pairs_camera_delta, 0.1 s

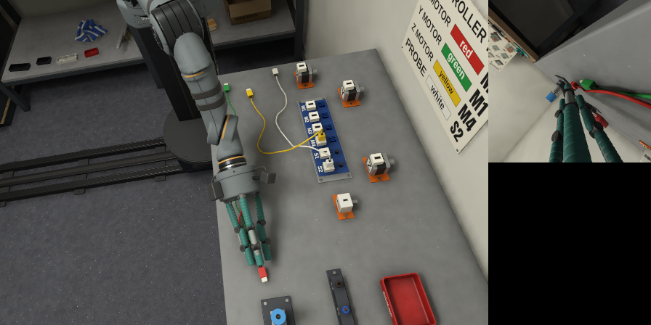R 32 207 732, 27 95 -14, 1 14 99, 29. Camera 774, -11 -49 -86

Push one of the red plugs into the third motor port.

position x=+4 y=+17 z=+2 rotation rx=+0.0 ry=-0.4 rz=-0.7
